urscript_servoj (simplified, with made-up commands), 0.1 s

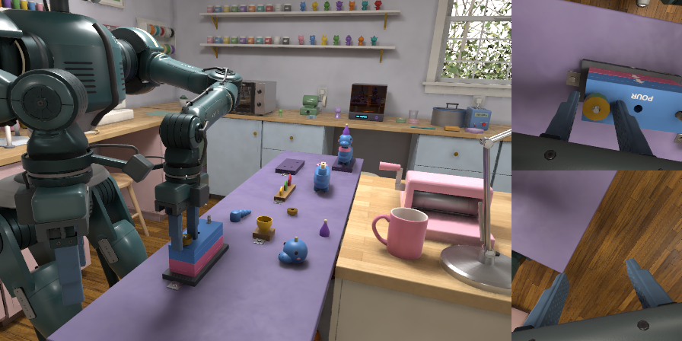R joints 87 77 -93 109 -93 85 -10, 404 -381 959, 1 0 -100, 68 -74 1, 70. L joints 80 -7 -99 75 82 -80 -100, 401 -121 882, 0 0 -100, 6 100 0, 42. Torso joints 427. Base. Camera 732 -670 1212, -31 90 -29, 94 34 3
right: servoj([1.5148, 1.3379, -1.6176, 1.9111, -1.6249, 1.4763, -0.1680])
right: rq_move(93)
left: servoj([1.3914, -0.1243, -1.7263, 1.3134, 1.4292, -1.3973, -1.7389])
left: rq_move(158)
set_torso([0.427])
set_base([0.000, 0.000, 0.0000])

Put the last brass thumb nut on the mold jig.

left: servoj([1.4081, -0.1196, -1.7099, 1.3277, 1.4402, -1.4154, -1.7329])
